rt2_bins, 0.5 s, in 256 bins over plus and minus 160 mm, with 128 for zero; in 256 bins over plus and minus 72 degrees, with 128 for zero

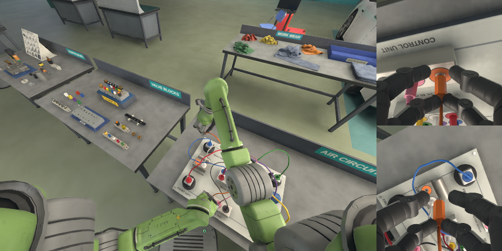R 525 -61 323, 8 8 -99, 61 -79 -1, 20, tips 19 -18 147, 18 18 147, -18 9 146, -18 -10 147. L 247 -100 88, 30 -29 -91, 70 71 0, 19, tips 18 18 147, 18 -17 146, -18 -5 143, -18 12 147. Base. Camera 108 3 867, 63 2 -78, 3 -100 0

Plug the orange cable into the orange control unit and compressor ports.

0 127 129 129 128 128 128 215 128 128 128 128 128 128 128 128 128 128 128 128 127 129 115 128 128 128 217 128 128 128 128 128 128 128 135 127 128 128 128 128 128 128
